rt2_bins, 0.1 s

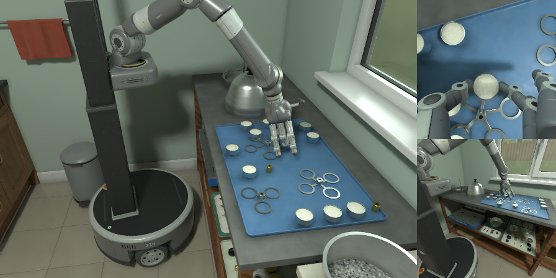R 599 -470 834, 30 -17 -94, -50 -87 0, 46, tips 0 -37 176, 30 97 176, 0 33 178, -30 97 176. Base. Camera -8 -1380 1508, 25 81 -54, 95 -30 -2

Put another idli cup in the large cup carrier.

0 128 128 125 128 128 128 203 128 128 128 128 128 128 128 128 128 128 128 128 128 128 128
